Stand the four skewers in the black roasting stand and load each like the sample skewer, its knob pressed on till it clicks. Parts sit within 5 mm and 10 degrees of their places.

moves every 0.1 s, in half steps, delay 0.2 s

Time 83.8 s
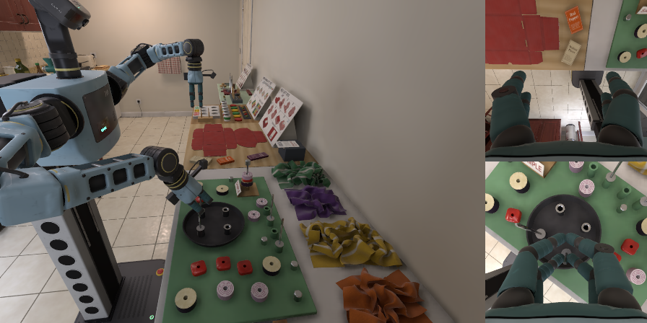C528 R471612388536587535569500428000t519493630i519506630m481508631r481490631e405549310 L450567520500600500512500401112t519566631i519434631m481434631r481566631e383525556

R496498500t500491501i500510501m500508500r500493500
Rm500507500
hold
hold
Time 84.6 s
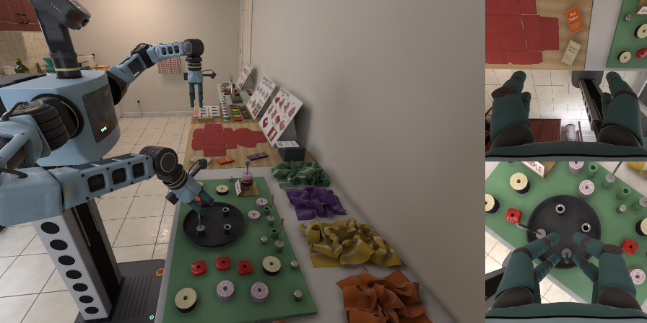C528 R471612388536587535569500428018t519483631i519517631m481517631r481483631e405549310 L450567520500600500512500401112t519566631i519434631m481434631r481566631e384525556

R500422500500504500500
R516432496500508500500
R538454491500512500500
R574476483500516500500e542480515 Le502502500
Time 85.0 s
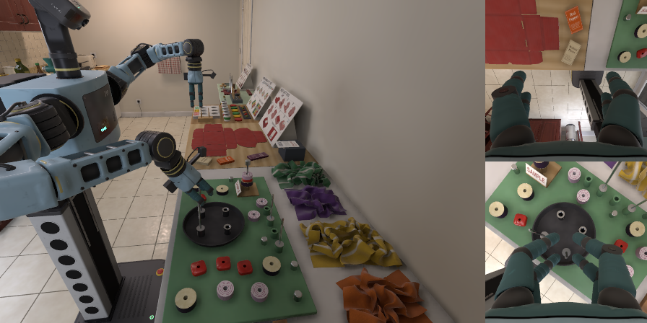C528 R471601388537586534569500427018t519483631i519517631m481517631r481483631e404548310 L450567520500600500512500401112t519566631i519434631m481434631r481566631e384525556

R606490476500520500500e558478523
R625500470500522500500e569476531
R635506467500522498500e575480539
R637512467500522498500e577484545
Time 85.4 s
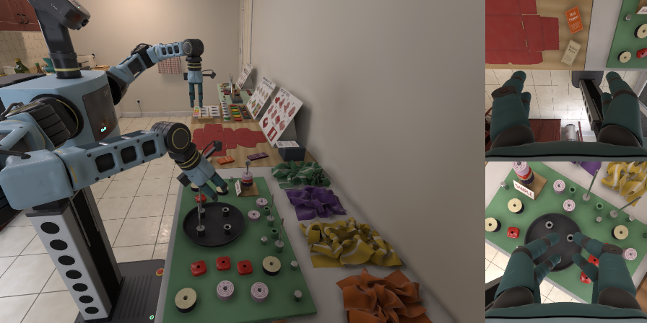C528 R484597385539587531562500421018t519483631i519517631m481517631r481483631e409545312 L450567520500600500512500401112t519566631i519434631m481434631r481566631e384526556

R637514467500524498500e577486551
R637516465500524496500
R635518467498524496500
R623522470498522496500
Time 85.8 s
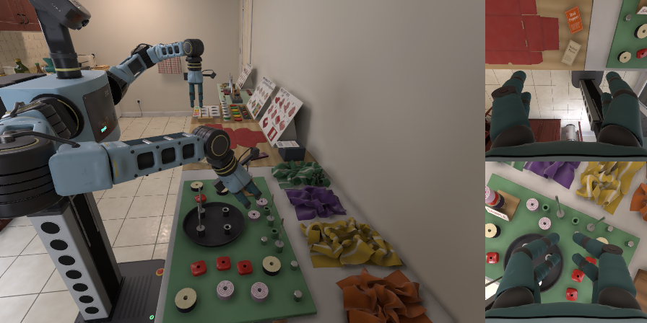C528 R508599380542587526551501414018t519483631i519517631m481517631r481483631e422542318 L450567520500600500512500401112t519566631i519434631m481434631r481566631e384526556

R608526474498520496500
R574536481500516496500
R542546487
R516554494500506498500
